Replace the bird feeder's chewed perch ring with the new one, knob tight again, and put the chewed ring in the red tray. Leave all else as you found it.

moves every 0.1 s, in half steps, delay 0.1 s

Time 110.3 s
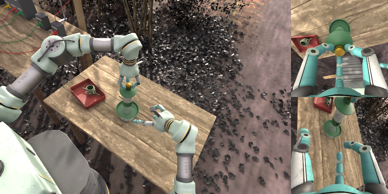C552 R526665353464564568588500547071t500412645i518511646m481511646e540660252 L495658392500600500600500495032t500524647i521488647m479488646e425608384

L496498498500372500500
L496498498500374500500
L496498500500374500500
L496498500500372500500
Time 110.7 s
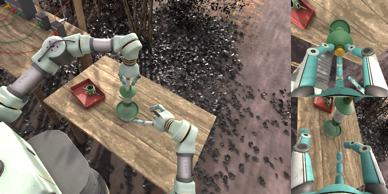C552 R526665353464564568588500547071t500412645i518511646m481511646e540660251 L495658391500600500572500570032t500524647i521488647m479488646e425609385

L496498500500372500500
L496498498500372500500
L496498498500372500500
L496498498500372500500
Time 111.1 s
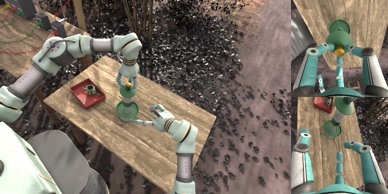C552 R526665353464564568588500547071t500412645i518511646m481511646e540660251 L495658391500600500508500600032t500524647i521488647m479488646e425610385

L496498500500372500500
L496498500500372500500
L496498500500372500500
L496498498500372500500e510520503
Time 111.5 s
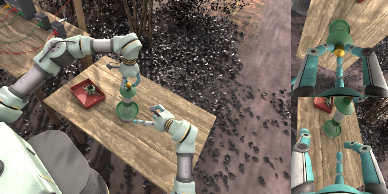C552 R526665353464564568588500547071t500412645i518511646m481511646e540660251 L495658392500600500432500573032t500524647i521488647m479488646e425612386

L496498498500374500500
L496498498500378500500
L496498498500386500500
L496498498500412500500
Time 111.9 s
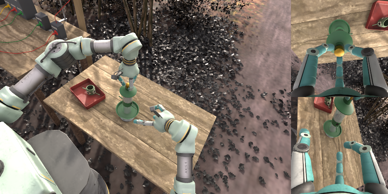C552 R526665353464564568588500547071t500412645i518511646m481511646e540660251 L495658392500600500400500502032t500524647i521488647m479488646e426615387

L496498498500440500500
L496498500500470500500
L496498500500488500500
hold
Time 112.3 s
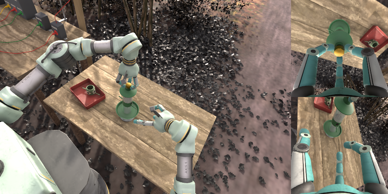C552 R526665353464564568588500547071t500412645i518511646m481511646e540660251 L495658392500600500406500466032t500524647i521488647m479488646e426615387

hold
L498498498500502500500t500496500i496503500m503502500
L498498498500506500500t500495500i495503500m504502500
L496498498500518500500t500495500m504502500
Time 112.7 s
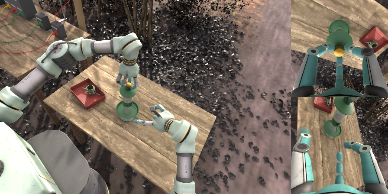C552 R526665353464564568588500547071t500412645i518511646m481511646e540660251 L495658391500600500406500467027t500521647i519489647m481489646e426615387

L496496500500534498500t500495500i495503500m504502500
L496496500500564498500t500497499i496503498m504502499
L496498500500592500500t500493496i490507494m510505495
L496498500500612500500t500488494i485510491m514508492
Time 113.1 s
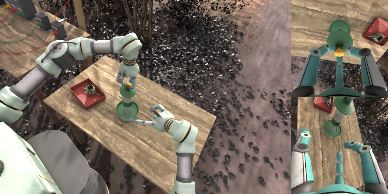C552 R526665353464564568588500547071t500412645i518511646m481511646e540660251 L495658391500600500400500503024t500520647i517490647m482490647e426614387

L496498500500622500500t500491496i488508493m512506494
L496496500500626498500m511505495
L496496500500628498500
L496496500500628500500t500490495i488508493m512506494
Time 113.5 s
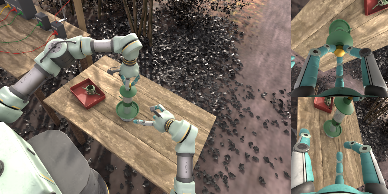C552 R526665353464564568588500547071t500412645i518511646m481511646e540660251 L495658391500600500433500574022t500519646i517490647m483490646e425612386

L496496500500628500500i487509493
L496496498500628500500t500489495i486510492m514507493
L496496498500628498500t500488495i484511491m515508492
L496496498500628498500
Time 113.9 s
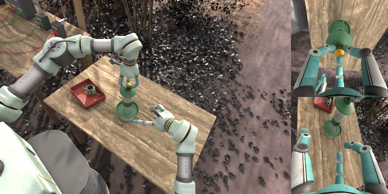C552 R526665353464564568588500547071t500412645i518511646m481511646e540660251 L495658392500600500509500600022t500519646i516490647m483490646e425610385

L496496498500628500500
L496496498500628500500
L496496498500628500500
L496496498500628500500
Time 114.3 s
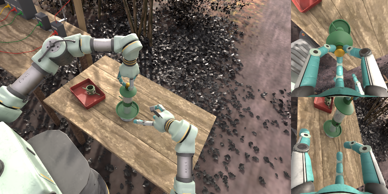C552 R526665353464564568588500547071t500412645i518511646m481511646e540660251 L495658392499600500585501553022t500519646i516490646m483491646e425608384

L496496498500628498500
L496496498500628498500
L494496499500628500500
L494496499500630500500
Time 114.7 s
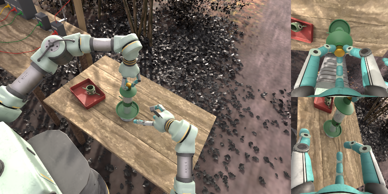C552 R526665353464564568588500547071t500412645i518511646m481511646e540660251 L495658392500600500599500483022t500519646i516490646m483491646e425607384

L496496498500628500500
L496496498500628500500
L496496498500628500500
L494496499500628500500
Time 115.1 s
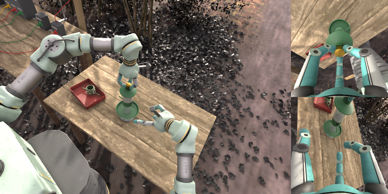C552 R526665353464564568588500547071t500412645i518511646m481511646e540660251 L495658391500600500545500411022t500519646i516491646m483491646e425606383

L494496499500628500500
L494496499500624500500
L494494501500614500500
L494494501500588500500
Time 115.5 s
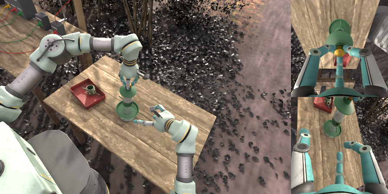C552 R526665353464564568588500547071t500412645i518511646m481511646e540660251 L495658391500600500478500402022t500519646i516491646m483491646e424605383

L496496500500560500500
L496496498500532498500
hold
Lt500487494i485511491
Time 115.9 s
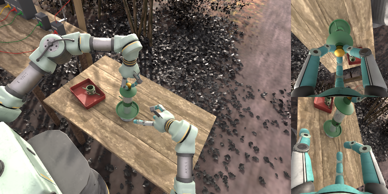C552 R526665353464564568588500547071t500412645i518511646m481511646e540660251 L495658391500600500452500412022t500519646i516491646m483491646e424605383

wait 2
L494494501
Lt500490496i489509494m512505495
L494494501500498500500t500497498i496503498m504502498
L494496501500494500500t500501500i500499500m499500500
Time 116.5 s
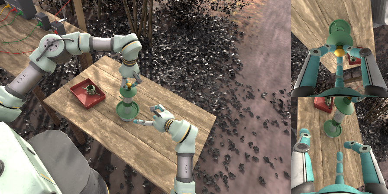C552 R526665353464564568588500547071t500412645i518511646m481511646e540660251 L495658391500600500452500412022t500519647i517491647m483490646e424605383

L496496498500482500500t500502500i501499500m498499500
L496496498500466500500t500503500i502498500m497499500e510512499
L496496498500436500500m497499500
L496500500500408500500
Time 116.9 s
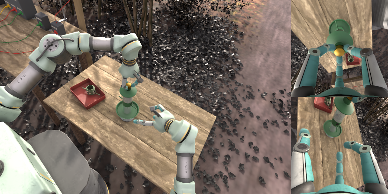C552 R526665353464564568588500547071t500412645i518511646m481511646e540660251 L495658391500600500466500406028t500522647i519489647m481489646e424606383

L496500500500388500500m499500500
L496500498500378500500t500501500i501499500
L496498498500374500500m500499500
L496498498500374500500
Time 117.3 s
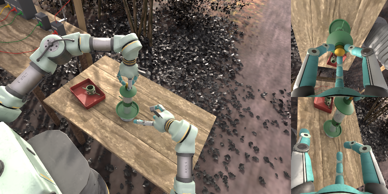C552 R526665353464564568588500547071t500412645i518511646m481511646e540660252 L495658392500600500537500407031t500524647i520488647m479489646e425606384

L496498500500372500500
L496498498500372500500
L496498498500372500500m499500500
L496498498500374500500
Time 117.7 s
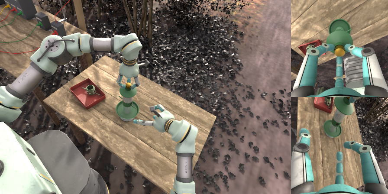C552 R526665353464564568588500547071t500412645i518511646m481511646e540660251 L495658391500600500593500464032t500524647i521488647m479488646e425607384

L496498500500372500500
L496498500502372500500
L496498500502372500500e508516503
L496498498500374500500
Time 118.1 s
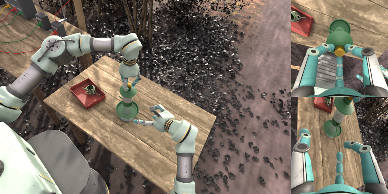C552 R526665353464564568588500547071t500412645i518511646m481511646e540660251 L495658392500600500590500544032t500524647i521488647m479488646e425608384

L496498498500372500500
L496498500500372500500
L496498498500372500500
L496498498500372500500
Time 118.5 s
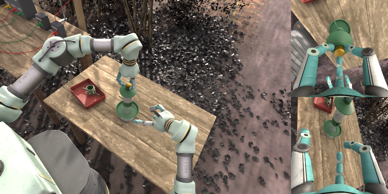C552 R526665353464564568588500547071t500412645i518511646m481511646e540660251 L495658392499600500529500596032t500524647i521488647m479488646e425610385

L496498498500372500500
L496498500500372500500
L496498500500374500500
L496498500500374500500
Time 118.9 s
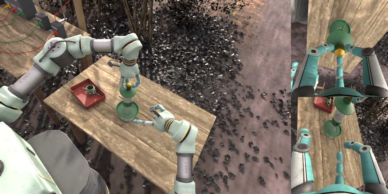C552 R526665353464564568588500547071t500412645i518511646m481511646e540660251 L495658391500600500449500586032t500524647i521488647m479488646e425612386

L496498498500372500500
L496498498502372500500
L496498498500378500500e510520501
L496498498500388500500
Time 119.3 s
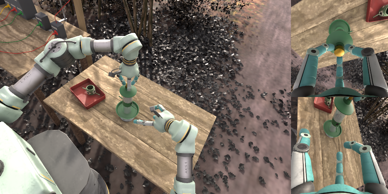C552 R526665353464564568588500547071t500412645i518511646m481511646e540660251 L495658391500600500402500522032t500524647i521488647m479488646e426613387

L496498500500412500500
L496498500500440500500
L496498498500468500500
hold
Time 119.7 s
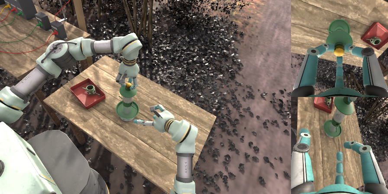C552 R526665353464564568588500547071t500412645i518511646m481511646e540660252 L495658392500600500405500470032t500524647i521488647m479488646e426615387

hold
hold
L496498500500504498500t500496500i496503499m503502500
L496498500500508500500t500495500i495503499m504502500
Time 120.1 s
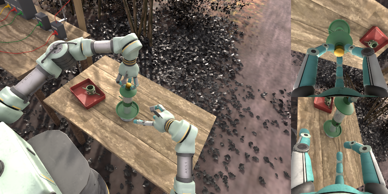C552 R526665353464564568588500547071t500412645i518511646m481511646e540660252 L495658392500600500405500468029t500522647i519489647m480489646e426615387

L496498500500518500500t500495500i495503500
L498498498500534500500t500495500i499500500m504502500
L496498498500564498500t500499500m504502500
L496498500500592500500t500496498i495504497m504502498
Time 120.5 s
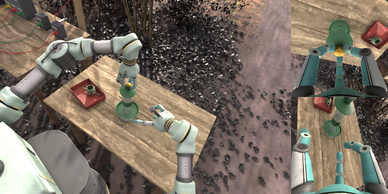C552 R526665353464564568588500547071t500412645i518511646m481511646e540660252 L495658392500600500400500497025t500520647i518488647m482491647e426615387

L496498500500612500500t500492496i490507495m509504495
L498498498500622500500t500490495i486509493m512505493
L496496498500626500500t500491496i487509494m512504495
L496496498500628500500i488509494
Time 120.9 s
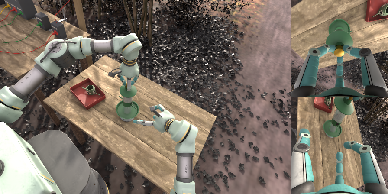C552 R526665353464564568588500547071t500412645i518511646m481511646e540660252 L495658392500600500420500560022t500518646i517489646m482492646e426612386

L496496498500628498500t500490496i487510493m513504494
L496496498500628498500t500491496i489509494m512503495
L496496498500628500500i488509494m513503495
L496496498500628500500t500489495i486511492m515504493
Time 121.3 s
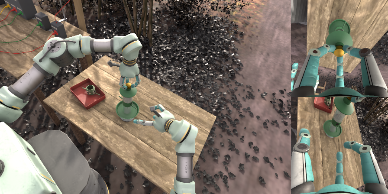C552 R526665353464564568588500547071t500412645i518511646m481511646e540660251 L495658392500600500490500600022t500519646i517489646m482492646e425610385

L496496498500628500500t500488494i485512491m516505492
L494496499500628500500t500489495i487511492m515504493
L494496499500628500500t500488495i485511492m516505493
L494496499500628500500t500488494i484512491m517505492
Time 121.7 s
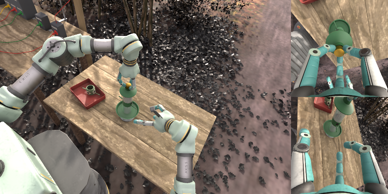C552 R526665353464564568588500547071t500412645i518511646m481511646e540660251 L495658392499600500567500575022t500518646i517490646m483492646e425609384

L494496499500628498500
L494496499500628498500
L494496501500626500500
L494496501500626500500
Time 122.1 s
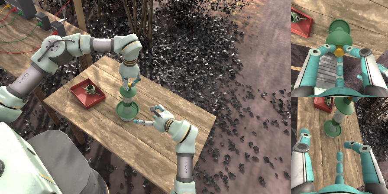C552 R526665353464564568588500547071t500412645i518511646m481511646e540660251 L495658391500600500600500492022t500519646i517490646m483492646e425607384

L494496501500628500500
L494496501500628500500
L494496501500628500500
L496496500500628500500
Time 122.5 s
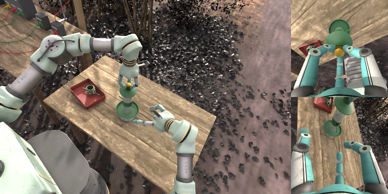C552 R526665353464564568588500547071t500412645i518511646m481511646e540660252 L495658391500600500562500421022t500519646i517490646m483492646e425606383

L496496500500628498500
L496496500500628498500
L496496500500622500500
L496496500500614500500t500489496i486510493m514502494
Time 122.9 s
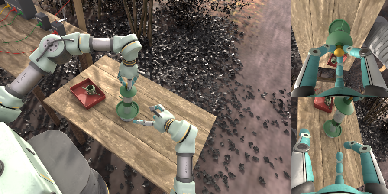C552 R526665353464564568588500547071t500412645i518511646m481511646e540660252 L495659391500600500495500400022t500519646i517490646m483492646e424606383

L496496500500588500500t500491496i488509493m513501494
L496496500500560500500t500489496i486510493m515502494
L496496500500532500500t500488495i484511491m516504493
Lt500489495i485510492m514503494
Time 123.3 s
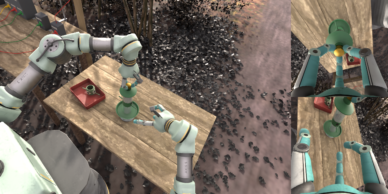C552 R526665353464564568588500547071t500412645i518511646m481511646e540660252 L495658391500600500453500412022t500519646i518490647m484491646e424605383

Lt500488495i483510491m515504493
Lt500487494i482511490m516505492
hold
Lt500490495i487508493m512504494
L498496500500496500500t500497498i495503498m504501498
L498496500500492500500t500501500i501500500m499500500
L498496498500482500500t500502500i502499500m498499500
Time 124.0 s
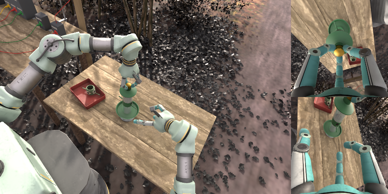C552 R526665353464564568588500547071t500412645i518511646m481511646e540660252 L495658392500600500452500412023t500520646i518490647m483491646e425605383

L496496498500466498500t500503500i503498500m498498500
L496498498500436498500i503498500m498498500
L496498500500408500500t500502500i502498500m498498500e506514503
L496500498500388500500t500502500m499499500
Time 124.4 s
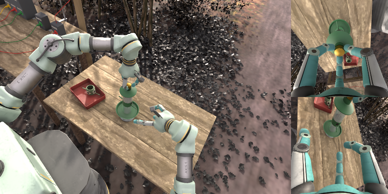C552 R526665353464564568588500547071t500412645i518511646m481511646e540660252 L495658391501600500479500402030t500523647i521489647m481489646e424606383

L496500498500378500500m499499500
L496500498500372500500
L496498500500372500500m499500500
L496496500500372500500
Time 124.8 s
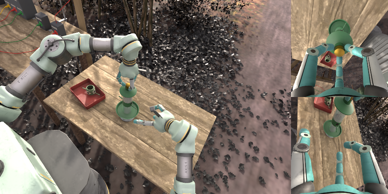C552 R526665353464564568588500547071t500412645i518511646m481511646e540660251 L495658391500600500555500416032t500524647i522488647m480488646e425607384

L496496498500372500500
L496498498500372500500
L496498498500372500500
L496498500500372500500
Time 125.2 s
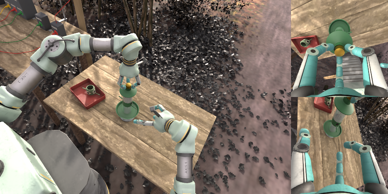C552 R526665353464564568588500547071t500412645i518511646m481511646e540660251 L495658391500600500599500483033t500524647i522488647m479488646e425607384

L496498500500372500500
L496498500500372500500
L496498498500372500500
L496498498500372500500e508518503
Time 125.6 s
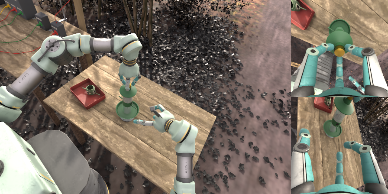C552 R526665353464564568588500547071t500412645i518511646m481511646e540660251 L495658392500600500572500569033t500524647i522488647m479488646e425608385

L496498498500372500500
L496498500500372500500
L496498500500372500500
L496498498500372500500
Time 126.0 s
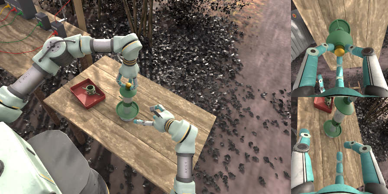C552 R526665353464564568588500547071t500412645i518511646m481511646e540660251 L495658392500600500509500600033t500524647i522488647m479488646e425611386

L496498498500372500500
L496498498500372500500
L496498500500372500500
L496498500500372500500
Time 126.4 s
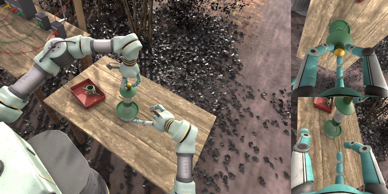C552 R526665353464564568588500547071t500412645i518511646m481511646e540660251 L495658391500600500432500574033t500524647i522488647m479488646e425612386

L496498500500372500500
L496498498500376500500
L496498498500386500500
L496498498500412500500
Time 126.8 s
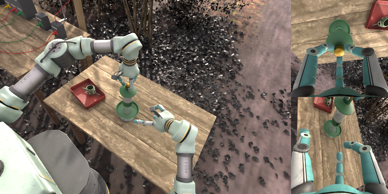C552 R526665353464564568588500547071t500412645i518511646m481511646e540660251 L495658392500600500400500502033t500524647i522488647m479488646e426614387

L496498498500440500500
L496498500500468500500
hold
hold
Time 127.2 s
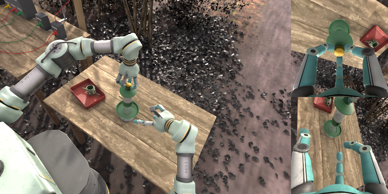C552 R526665353464564568588500547071t500412645i518511646m481511646e540660251 L495658392500600500406500466033t500524647i522488647m479488646e426615387

L496498498
hold
Lt500496500i496502500m503502501
L496498498500502498500t500495500i495503500
L496498500500508498500t500495500i495503500m504502500
L496498500500520500500t500495500i495503500m505503500
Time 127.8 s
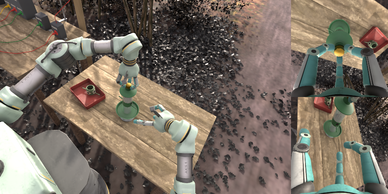C552 R526665353464564568588500547071t500412645i518511646m481511646e540660251 L495658391500600500406500467026t500521647i519489647m481489647e426615387

L496498500500536500500t500499500i499500500m503502500
L496498498500566500500t500495498i492505496m507504497
L496500498500594500500t500490495i487508492m513506493
L496500498500614500500i487509493
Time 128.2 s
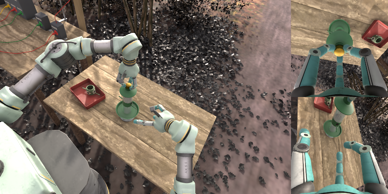C552 R526665353464564568588500547071t500412645i518511646m481511646e540660251 L495658391500600500400500505023t500519647i517489647m482491647e426613387

L496498500500624500500
L496496500500630500500i489508494
L496496498500632498500i488509493m513506493
L496496498500630498500t500490495i486510492m515507492
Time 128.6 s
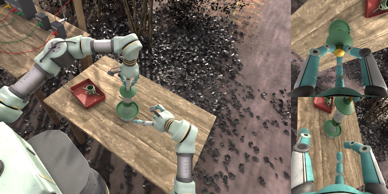C552 R526665353464564568588500547071t500412645i518511646m481511646e540660251 L495658392499600500428500569022t500519646i517490647m483490647e425611386

L496496498500630500500t500488494i485511491m516508491e506502495
L496496498500630500500i484511491m517509491
L496496498500630500500t500490496i487510493m515508493
L496496498500630500500t500491496i488508494m513506494
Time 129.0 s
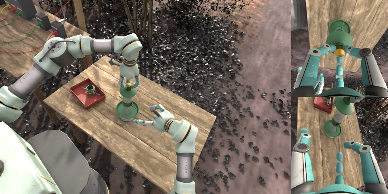C552 R526665353464564568588500547071t500412645i518511646m481511646e540660251 L495658391499600500503500600022t500519646i517490646m483491646e425610386

L496496498500630500500t500489496i487509493m514507493
L496498500500626500500t500490496i488508494m513506494
L494496501500618498500t500489495i487509493m514507493
L494496501500592498500t500490496i488508494m513507494
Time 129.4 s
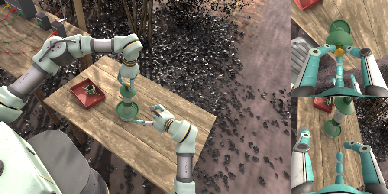C552 R526665353464564568588500547071t500412645i518511646m481511646e540660251 L495658391499600500575500566022t500519646i517490646m483490647e425609385

L494498501500562500500t500491496i489508495m512506494
L496498498500532500500t500490495i488509493m513507493
Li489508494
Lt500491496m512506494
